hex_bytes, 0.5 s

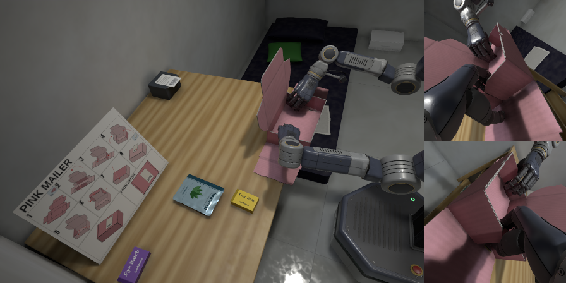R 256 813 851, -43 89 12, -41 -7 -91, 0, tips 20 42 122, 20 54 126, 5 49 124, -11 45 119, -27 47 109. L 178 806 646, -14 91 38, -41 30 -86, 56, tips 10 -12 124, 21 -83 125, 4 -84 125, -12 -84 122, -28 -86 109. Base. Camera 1613, -10 76 65, 99 14 0

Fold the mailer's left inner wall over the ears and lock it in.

800800800800800800FFC8008008008008008008008008008008008008008008006EE7DF5277588578130007E693D7D68016DD7F87FF6E280F8006E98038077467BC800800800
